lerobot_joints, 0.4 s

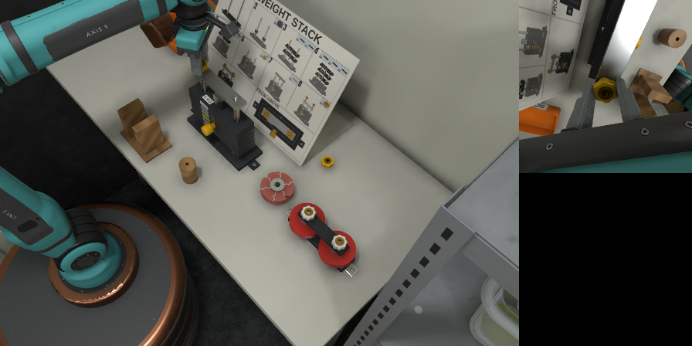R joints 32 -14 103 0 92 -132, 438 -232 218, 0 1 -100, -98 -18 0, 30. Camera -195 -677 1001, 47 22 -85, 43 -91 0
{"j1.pos": 31.9, "j2.pos": -14.4, "j3.pos": 102.8, "j4.pos": 0.4, "j5.pos": 91.9, "j6.pos": -132.2, "grip.pos": 27}

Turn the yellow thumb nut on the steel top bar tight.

{"j1.pos": 32.0, "j2.pos": -14.5, "j3.pos": 103.0, "j4.pos": 0.5, "j5.pos": 91.7, "j6.pos": -101.7, "grip.pos": 19}
